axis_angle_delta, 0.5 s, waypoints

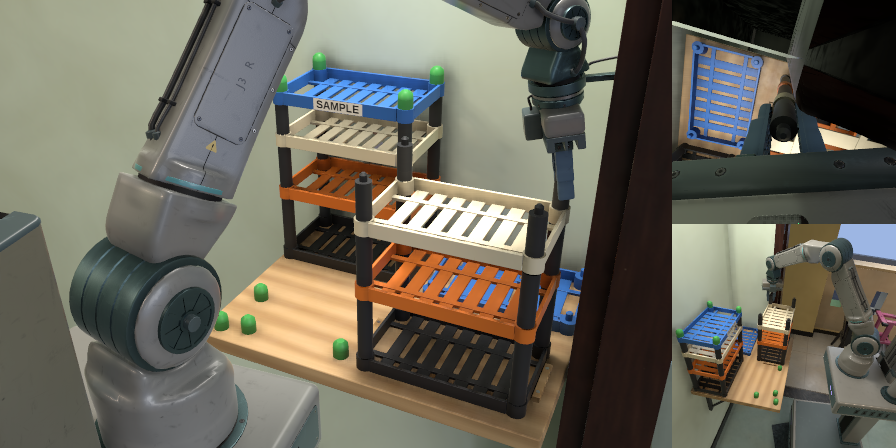R 494 -347 1046, 4 -17 -98, -97 -25 0, 22. Base. Camera -438 -397 1473, 81 33 -47, 37 -93 -3

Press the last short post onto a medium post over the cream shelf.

position: 0.0 0.0 -0.4; rotation: 0.90 0.43 0.01 0.5; gripper: 3.5
base: 0.0 0.0 0.0
